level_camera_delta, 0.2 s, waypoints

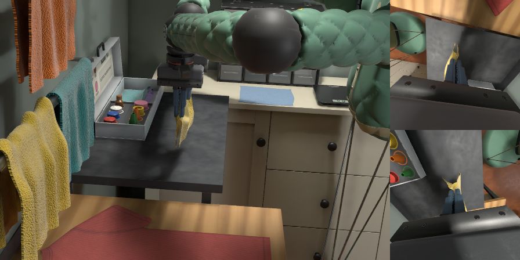R -2 547 1657, 0 100 0, 100 0 -10, 3. L -17 548 1518, 1 100 1, -99 0 10, 2. Base. Camera 708, 2 37 93, 100 -4 0

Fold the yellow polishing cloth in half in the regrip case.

R501499527500500500501 L501500526500500500501 B500500499
